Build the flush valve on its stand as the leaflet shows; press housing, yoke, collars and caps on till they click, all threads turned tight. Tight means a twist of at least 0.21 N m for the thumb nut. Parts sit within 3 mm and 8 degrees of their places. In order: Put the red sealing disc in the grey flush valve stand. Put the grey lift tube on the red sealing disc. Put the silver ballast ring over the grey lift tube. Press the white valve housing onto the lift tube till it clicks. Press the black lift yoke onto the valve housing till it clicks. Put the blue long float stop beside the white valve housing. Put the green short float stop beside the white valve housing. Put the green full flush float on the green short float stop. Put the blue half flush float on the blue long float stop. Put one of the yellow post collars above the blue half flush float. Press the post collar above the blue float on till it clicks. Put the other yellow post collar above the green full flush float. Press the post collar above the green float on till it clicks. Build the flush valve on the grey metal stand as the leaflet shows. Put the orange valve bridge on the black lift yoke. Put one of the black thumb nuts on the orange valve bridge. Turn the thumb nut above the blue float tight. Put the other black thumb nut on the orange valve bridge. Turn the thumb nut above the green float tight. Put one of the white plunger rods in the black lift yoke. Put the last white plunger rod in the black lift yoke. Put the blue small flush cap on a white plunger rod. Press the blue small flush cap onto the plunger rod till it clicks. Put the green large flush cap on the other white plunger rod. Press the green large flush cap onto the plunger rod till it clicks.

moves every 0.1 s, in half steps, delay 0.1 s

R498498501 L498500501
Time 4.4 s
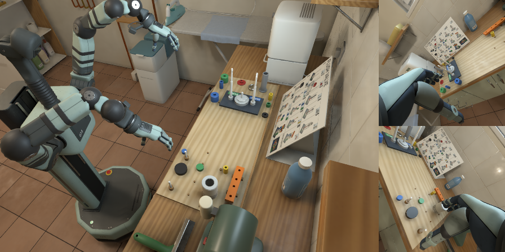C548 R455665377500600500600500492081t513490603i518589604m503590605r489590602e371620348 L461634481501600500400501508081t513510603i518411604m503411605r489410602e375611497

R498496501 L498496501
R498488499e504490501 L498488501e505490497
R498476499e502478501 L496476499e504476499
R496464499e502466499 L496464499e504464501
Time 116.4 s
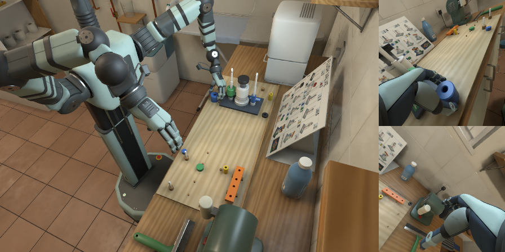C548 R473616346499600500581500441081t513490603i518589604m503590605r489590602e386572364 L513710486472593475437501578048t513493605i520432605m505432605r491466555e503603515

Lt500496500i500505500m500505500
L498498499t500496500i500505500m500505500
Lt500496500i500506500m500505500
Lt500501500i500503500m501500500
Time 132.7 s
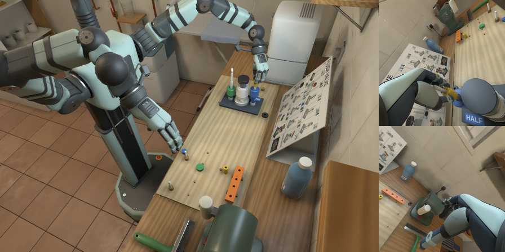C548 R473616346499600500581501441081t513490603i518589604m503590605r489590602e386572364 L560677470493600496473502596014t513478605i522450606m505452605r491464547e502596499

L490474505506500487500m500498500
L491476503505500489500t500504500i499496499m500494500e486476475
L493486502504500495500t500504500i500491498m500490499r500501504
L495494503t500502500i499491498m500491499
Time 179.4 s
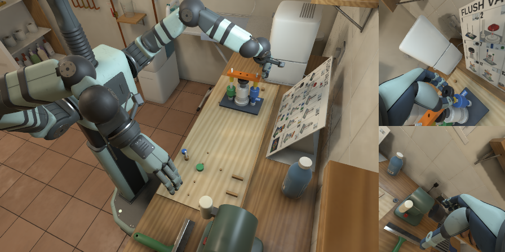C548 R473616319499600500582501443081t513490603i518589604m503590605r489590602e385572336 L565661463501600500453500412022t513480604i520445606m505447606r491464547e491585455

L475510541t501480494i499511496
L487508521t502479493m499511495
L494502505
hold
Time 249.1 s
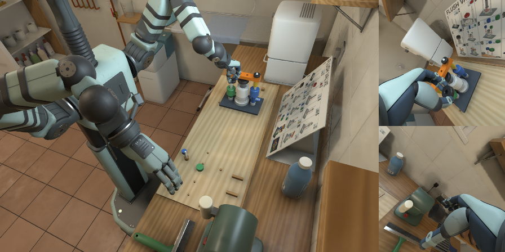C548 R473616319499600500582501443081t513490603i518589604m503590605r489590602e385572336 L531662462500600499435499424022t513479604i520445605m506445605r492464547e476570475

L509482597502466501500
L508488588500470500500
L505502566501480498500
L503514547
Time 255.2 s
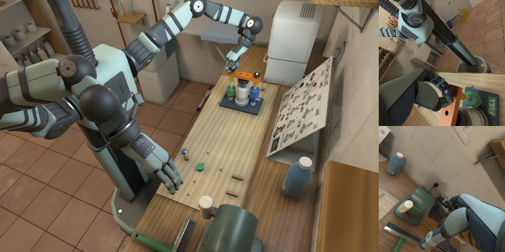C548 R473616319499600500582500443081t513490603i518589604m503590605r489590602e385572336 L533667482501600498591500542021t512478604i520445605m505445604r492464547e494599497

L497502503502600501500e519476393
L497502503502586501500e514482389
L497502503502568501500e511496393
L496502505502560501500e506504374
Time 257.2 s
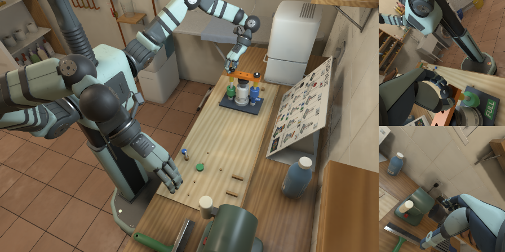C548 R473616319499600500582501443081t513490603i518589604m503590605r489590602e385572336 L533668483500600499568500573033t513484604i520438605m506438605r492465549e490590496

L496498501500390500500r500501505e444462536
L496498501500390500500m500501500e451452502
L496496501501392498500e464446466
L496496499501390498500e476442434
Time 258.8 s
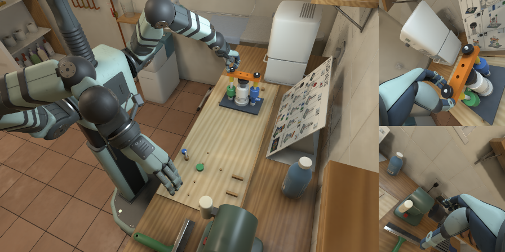C548 R473616319499600500582501443081t513490603i518589604m503590605r489590602e386572336 L533667482500600498436499423034t513484604i520437605m505438605r492467555e469575433

L499500502500390500500
L499500502500390500500
L499500502500390500500
L499500504500388500500
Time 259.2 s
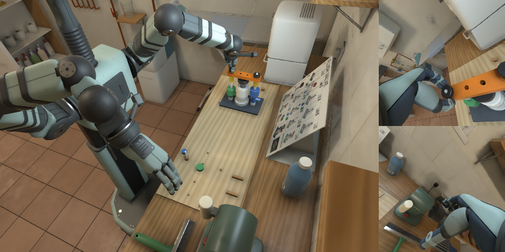C548 R473616319499600500582500443081t513490603i518589604m503590605r489590602e385572336 L533668483500600499512499401034t513484604i520437605m505438605r492467555e475581431

L497500503500388500500
L497500503499390502500
L495500503499390502500
L495498503500390500500
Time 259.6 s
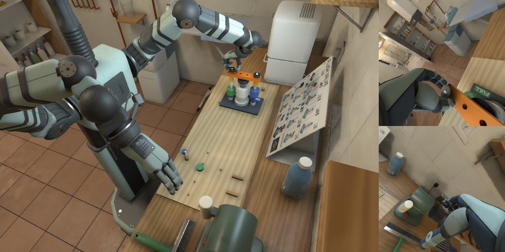C548 R473616319499600500582500443081t513490603i518589604m503590605r489590602e385572336 L533668483500600499581500441034t513484604i520437605m505438605r492467555e488584447

L496498501500390500500
L496498501500392500500
L496500501500390500500e518532608
L498498499498390499500e511538605
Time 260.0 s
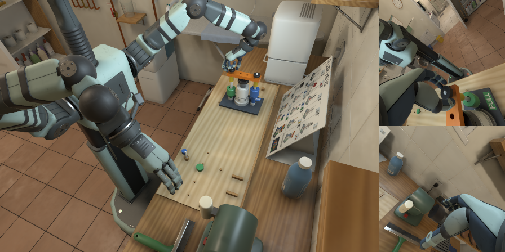C548 R473616319499600500582500443081t513490603i518589604m503590605r489590602e385572336 L533668484500600500598500518034t513484604i520437605m505438605r492467555e495588471

L496498499498394499500
L494498500499426502500
L493498502501470502500
L494498498
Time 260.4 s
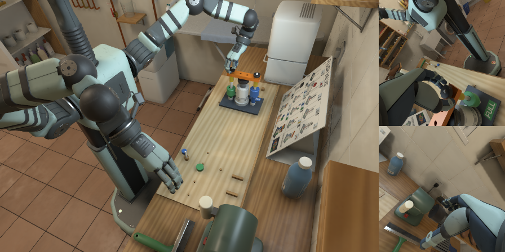C548 R473616320499600500582500443081t513490603i518589604m503590605r489590602e385572336 L533668484500600499569500573034t513484604i520437605m505438605r492467555e493595494

hold
Lt500499500i500502500m500501500
L496500499t500496500i500505500m500504500
L496500499501502498500t500495500i500505500m500505500
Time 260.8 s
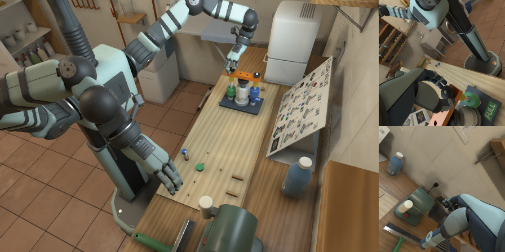C548 R473616319499600500582501443081t513490603i518589604m503590605r489590602e385572336 L533668483500600500568500573033t513484604i520438605m505438605r492467555e493595495

Li500506500m500505500
L497498497t500496500i500506500m500505500
L497498497500504500500t500501500i500506500m500505500
L496498499500510500500i499501500m500505500
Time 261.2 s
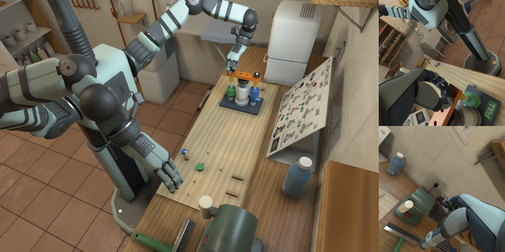C548 R473616320499600500582500443081t513490603i518589604m503590605r489590602e385572336 L533668483500600500569499572024t513481605i521444606m505443605r492467555e493595495

L496498499500530500500t500492499i499504499m500503499
L498500499500552500500t501481495i498508497m500506497r500500498e522490413
L498498499500578500500t501477493i499510496m500507496
L499498498500600500500t500482495i499509497m500507497r500500497
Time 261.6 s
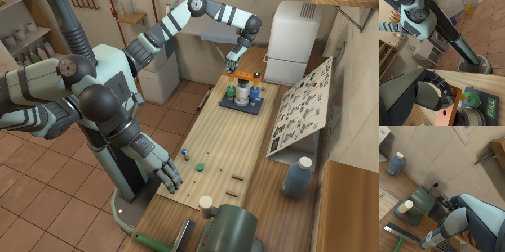C548 R473616319499600500582500443081t513490603i518589604m503590605r489590602e385572336 L533668483500600500586500550022t514479604i520445606m505445605r492466554e496593485

L497498497500608500500t500480494i498513496m500510496
L494498498500610500500t500478493i498514496m499512496r500500498
L496498499501610498500t500476491i497515495m499513495r500500498
L496498499501612498500t500475491r500500498
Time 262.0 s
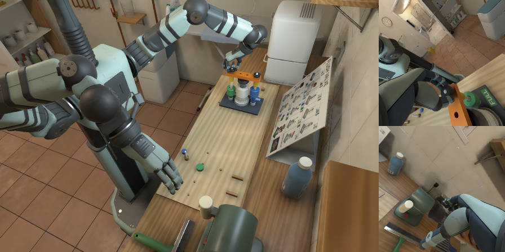C548 R473616319499600500582501443081t513490603i518589604m503590605r489590602e385572336 L533668483500600500597500474021t514479604i521445605m505445605r492466552e495589462

L497498497500610500500r500500498
L497498497500612500500r500500498e442468427
L497498497501612498500
L497498497501610498500
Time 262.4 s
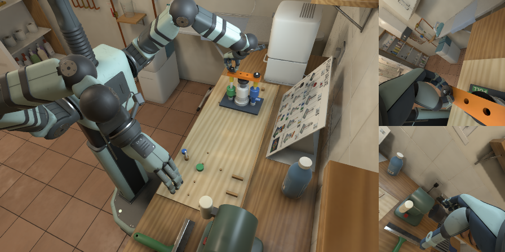C548 R473616319499600500582501443081t513490603i518589604m503590605r489590602e385572336 L533668483500600500548500412021t514478604i520445605m505445605r492466549e486582446

L497498497500612500500t499476491r500499499
L497498497498610499500
L497498497498612499500
L495498496498612499500
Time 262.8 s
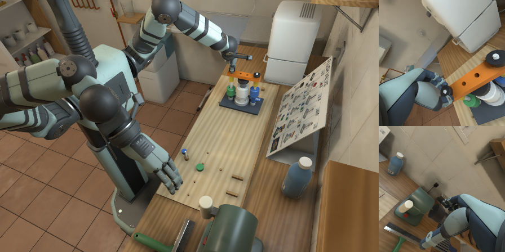C548 R473616319499600500582501443081t513490603i518589604m503590605r489590602e385572336 L533668482499600499469499405021t513478604i520445605m505444605r492466548e473575439

L494498498499610498500r500499499
L494498498499612498500e490464583
L494500498498612499500e505478581
L496500499498612499500e524496568
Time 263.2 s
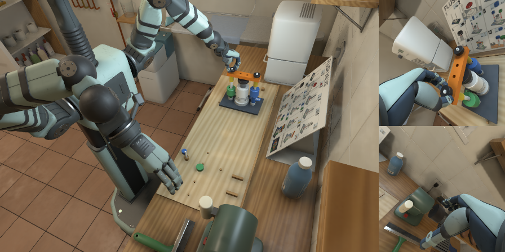C548 R473616319499600500582501443081t513490603i518589604m503590605r489590602e385572336 L533668482500600499410500457021t512478604i520445605m505444605r492465547e468567450

L496498499498610499500e536508577
L496498499498610499500e543516588
L498498499498610499500e544524592
L498498499499612498500
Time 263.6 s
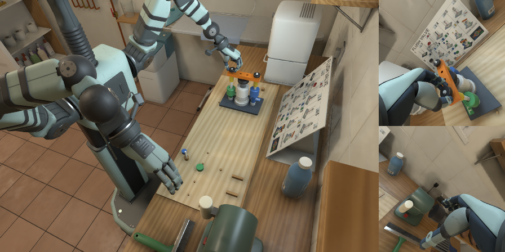C548 R473616319499600500582501443081t513490603i518589604m503590605r489590602e385572336 L533668482500600499406500534021t512478604i520446605m505444605r492465547e474568466

L498498499499612498500
L498498499498612499500
L499498498500612500500
L499498498500612500500
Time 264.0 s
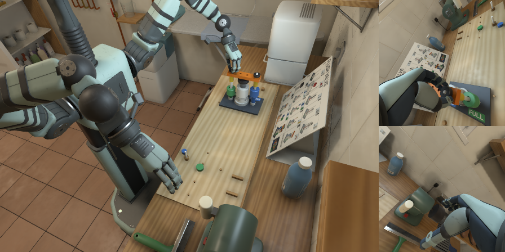C548 R473616320499600500582500443081t513490603i518589604m503590605r489590602e386572336 L533668482500600499470501595021t512479604i520446605m505445605r492465547e484579486

L499498498500612500500e539566551
L499498498500610500500e533566551
L499498498500610500500e529566544
L499498496500608500500
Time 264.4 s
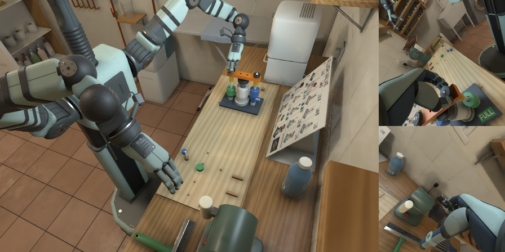C548 R473616319499600500582500443081t513490603i518589604m503590605r489590602e386572336 L532668482500600499541501591021t512479604i520446605m505445605r492465547e489588494

L499498496500608500500
L499498496500610500500t502475491i499513496r500499500e531534474
L499498496500610500500e524498434
L498498493500608500500e521480400
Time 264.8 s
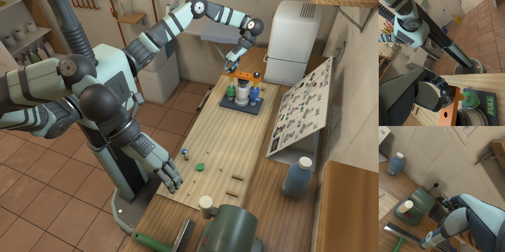C548 R473616319499600500582500443081t513490603i518589604m503590605r489590602e385572336 L533668483500600499594500534021t512478604i520446605m505445605r492464547e495599495

L498498493500596500500e516480390
L497498495500578500500e512488389
L495500494500568500500e505498370
L495498494500552500500
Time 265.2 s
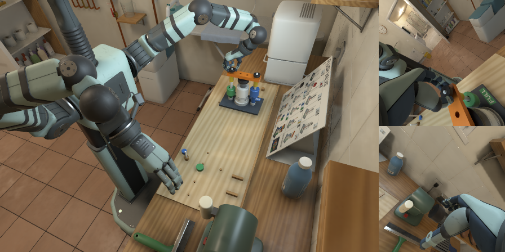C548 R473616319499600500582501443081t513490603i518589604m503590605r489590602e385572336 L533668483500600499595500469020t512479604i521446605m505445605r492464547e499595474

L495496494500528500500
hold
L495498496499500498500
hold
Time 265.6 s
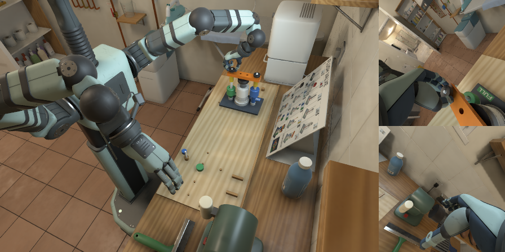C548 R473616319499600500582501443081t513490603i518589604m503590605r489590602e385572336 L533668483499600499588500452021t512478604i521446606m505444605r492464547e499597458

hold
hold
L497498495500496500500t501486496i498507498m500508497
L497498497500490500500t500499500i500501500m500501500e495486517
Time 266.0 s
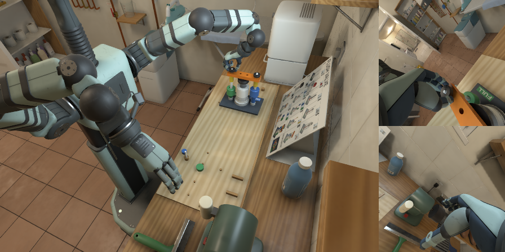C548 R473616320499600500582500443081t513490603i518589604m503590605r489590602e385572336 L533668483500600499588500453021t512478604i521446606m505444605r492464547e499597457

L497498497499468498500t500501500i500499500m500499500
L495498496499442498500
L497500497499416498500t500501500i500500499
L496498499500398500500i499500500m500500499
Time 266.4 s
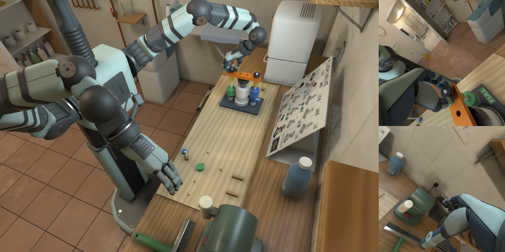C548 R473616319499600500582501443081t513490603i518589604m503590605r489590602e385572336 L533668483501600499599499489025t512480604i522444606m505442606r492464547e497592474

L497498497498388499500t500504500i499496500m500496500
L497498497498388499500t500505500i499492500m500494500r500502504
L495498496500392500500t500504500i499492499r500501504
L494498498500392500500t500501500i499496499m500498499r500501504
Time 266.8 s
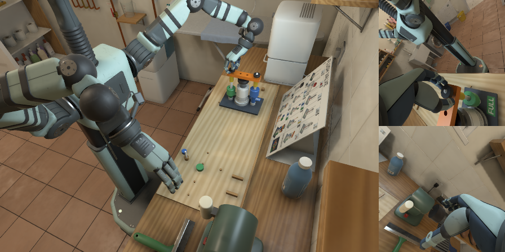C548 R473616320499600500582501443081t513490603i518589604m503590605r489590602e385572336 L533668482500600499582500557033t512484604i521439606m505438606r492465549e492591491

L496496499501390498500i499500499r500501505
L496498501501390498500i499502500m500501500e446464536
L496498501500390500500e453456503
L496498499498390499500e466448467
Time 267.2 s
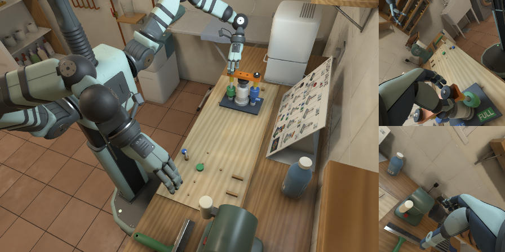C548 R473616320499600500582500443081t513490603i518589604m503590605r489590602e385572336 L533669482500600500505500600034t512484604i520437605m505437605r492466555e479582502

L499496498501390498500r500500501e477444435
L499496498501390498500e490448405
L499496498499390498500e494458392
L498498499499390498500
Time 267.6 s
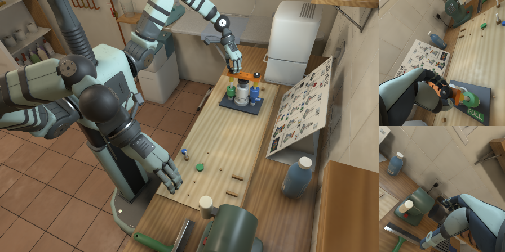C548 R473616319499600500582501443081t513490603i518589604m503590605r489590602e386572336 L533668482500600500438500579034t512484604i520438605m505437605r492466555e475573490

L499498502500390500500
L498496501500390500500
L498498501501392498500
L498498499501396498500e489514355
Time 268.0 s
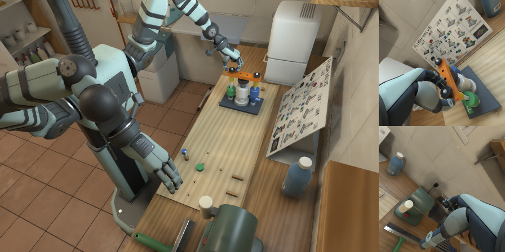C548 R473616320499600500582500443081t513490603i518589604m503590605r489590602e386572336 L533668482500600499400500510034t512484604i520438605m505437605r492466555e471566468

L499498498501394498500
L501498496500394500500
L500500500498392499500
L499500502499390498500
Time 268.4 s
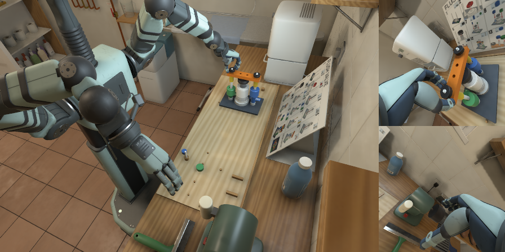C548 R473616319499600500582501443081t513490603i518589604m503590605r489590602e386572336 L533668482500600499422499438034t512484604i520438605m505437605r492466555e469571440

L499500504501388498500
L499500502500390500500
L499500502500390500500
L499500502500388500500
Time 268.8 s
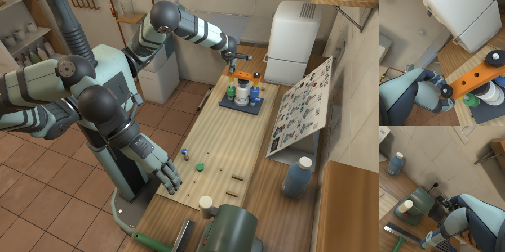C548 R473616319499600500582500443081t513490603i518589604m503590605r489590602e385572336 L533668482500600499491499400034t512484604i520438605m505437605r492466555e473579431

L497500503500388500500
L497500503500390500500
L495498503500388500500
L495498503500390500500
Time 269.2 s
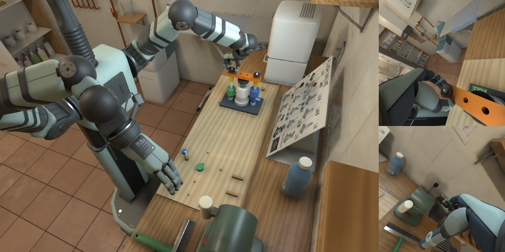C548 R473616319499600500582500443081t513490603i518589604m503590605r489590602e385572336 L533668482501600500566500425034t512484604i520438605m505437605r492466555e485583442

L495500503498390499500
L498500501498388499500
L498498501500388500500
L496498501500390500500
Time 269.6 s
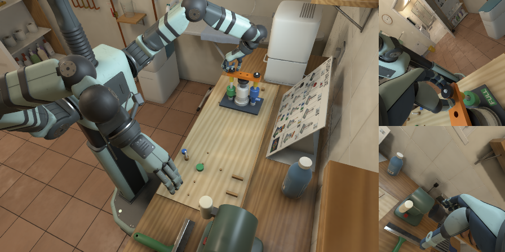C548 R473616319499600500582500443081t513490603i518589604m503590605r489590602e385572336 L533668483501600500600499497034t512484604i520438605m505437605r492466555e494587464

L496498499498392499500e506534612
L496498499498392499500
L494498500499424502500
hold
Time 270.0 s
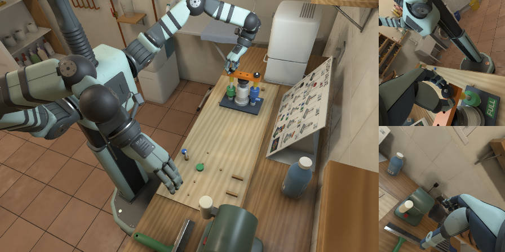C548 R473616319499600500582501443081t513490603i518589604m503590605r489590602e385572336 L533668483501600500573500568034t512484604i520438605m505437605r492466555e494593489

hold
hold
hold
hold
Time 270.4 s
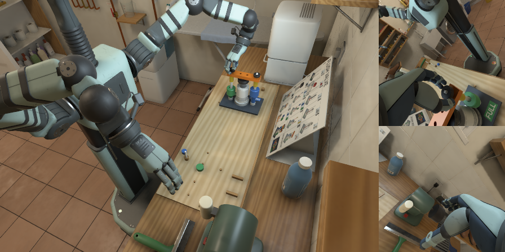C548 R473616319499600500582501443081t513490603i518589604m503590605r489590602e385572336 L533668482500600500569500572034t512484604i520438605m505437605r492466555e493595495

hold
L495500503501500498500
hold
hold
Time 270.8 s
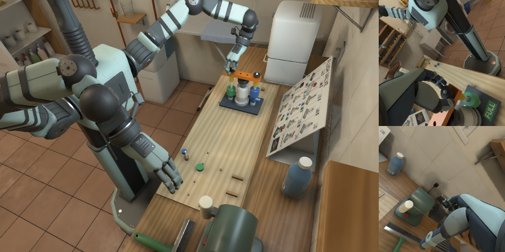C548 R473616320499600500582500443081t513490603i518589604m503590605r489590602e385572336 L533669483500600500569499572034t512484604i520438605m505437605r492466555e493595495

L496498499
hold
L498498501500498500500t500498500i500502500m500503500
Lt500496500i500504500m500505500
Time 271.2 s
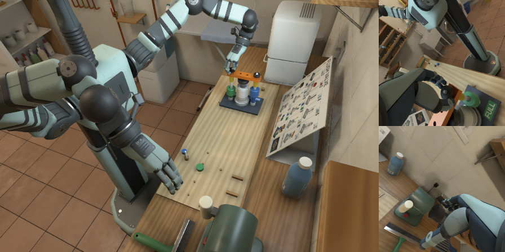C548 R473616319499600500582501443081t513490603i518589604m503590605r489590602e385572336 L533669483500600501569499572033t512484604i520438605m505438605r492466555e493595495

L498496501t500496500m500506500
L496496501500498500500t500496500i500504500m500506500
L496498501500500500500t500496500i500504500m500501499
L496498501500506500500t500496500i500504500m500500499
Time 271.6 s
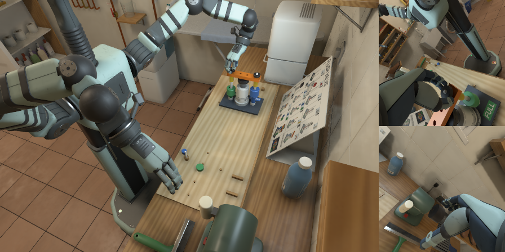C548 R473616319499600500582500443081t513490603i518589604m503590605r489590602e385572336 L533668483500600500568500573026t512480604i520442605m505442606r492466555e493595495

L498498501500518500500t500499500i500501500m500503499
L498498499500540500500t501490498i500504499m500508498r500500499e521492427
L497498497500566500500t502483495i499508498m500512497r500500497
L497498497500590500500m500511496
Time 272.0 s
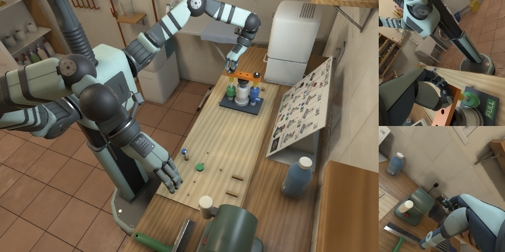C548 R473616320499600500582500443081t513490603i518589604m503590605r489590602e385572336 L533668484500600500582500557023t513478604i520443605m505443605r492466555e495594488

L496498499500604500500t500483495i499509498m500512496
L496498501500610500500t499482495r500500498
L496498501500610500500t499481494i499509497m499512496r500500498
L496498501500610500500t499479493i499509497m499512495r500500498
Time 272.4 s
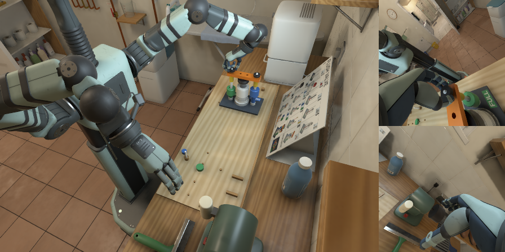C548 R473616319499600500582501443081t513490603i518589604m503590605r489590602e385572336 L533668483500600500599500484021t514478604i520445605m506444605r492466552e496590465

L496498499499608498500t499477492i498510497m499513495r500500498
L496498499499612498500t500475491r500500498
L496498499500610500500t499475491r500500498e442468429
L496498499500608500500r500499498
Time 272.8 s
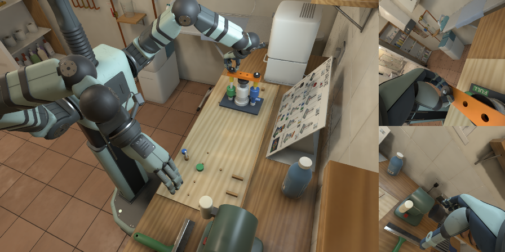C548 R473616319499600500582501443081t513490603i518589604m503590605r489590602e385572336 L533668483500600499557499418020t514478604i520445605m505445605r492466550e487583448

L494498500500610500500
L494498500501612498500
L494498500501612498500
L495498503498610499500t498476491r499499499
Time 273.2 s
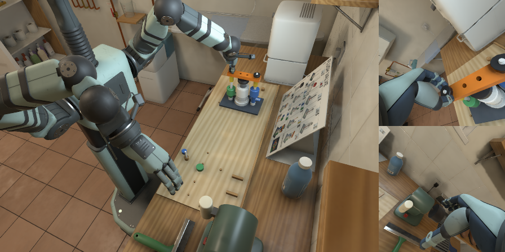C548 R473616319499600500582501443081t513490603i518589604m503590605r489590602e385572336 L533668482500600499479499402020t514477604i519445605m505444606r492465548e475576438

L495500503498608499500
L495500503498610499500
L495500503500612500500e497470587
L495500503498610499500e513488575
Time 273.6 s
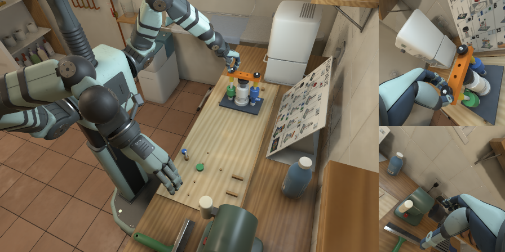C548 R473616319499600500582501443081t513490603i518589604m503590605r489590602e385572336 L533668482499600499415499447020t514477604i519444605m505444606r491464547e468568447

L495500503498610499500e534506568
L497500503498610499500e538510590
L499498504498610499500t498477491i499512496m500515494
L499498504498612499500e546530593
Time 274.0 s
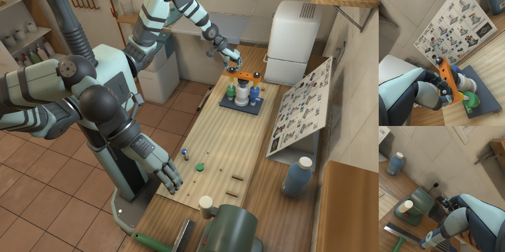C548 R473616319499600500582501443081t513490603i518589604m503590605r489590602e385572336 L533668482500600499403500524020t513477604i519445605m505444606r491464547e473567463

L499498504498610499500
L499500502498610499500
L499498502498612499500
L499498502500612500500
